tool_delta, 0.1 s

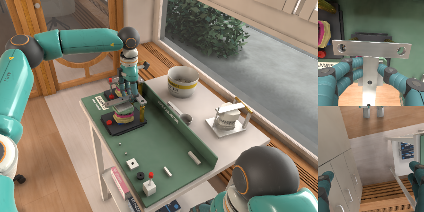R 146 472 161, 0 100 0, -41 0 91, 126, tips 0 -75 146, 12 74 147, -12 74 147. L -74 561 706, 0 100 -1, 53 0 -85, 21, tips 0 18 145, 12 -19 146, -12 -19 146. Camera 1553, 5 65 76, 100 -7 0

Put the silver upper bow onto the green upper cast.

R500500500 L500500504500500500485t500485494i500510496m500511496
